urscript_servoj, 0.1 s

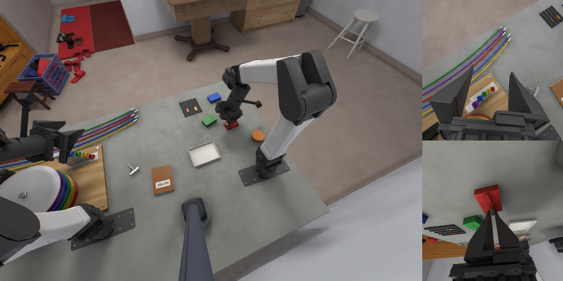R joints 5 -1 125 56 67 -94, 307 -253 830, -5 39 -92, -99 -14 0, 9. L joints -27 -17 127 47 53 119, 375 310 967, 56 -39 -73, -65 -76 -9, 75. Camera -96 -23 1430, 49 -17 -86, -34 -94 0
servoj([0.0805, -0.0092, 2.1900, 0.9844, 1.1669, -1.6383]) # right
rq_move(224) # right
servoj([-0.4675, -0.3052, 2.2218, 0.8116, 0.9282, 2.0699]) # left
rq_move(0) # left

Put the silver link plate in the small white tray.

servoj([0.0805, -0.0296, 2.1635, 1.0259, 1.1679, -1.6385]) # right
rq_move(236) # right
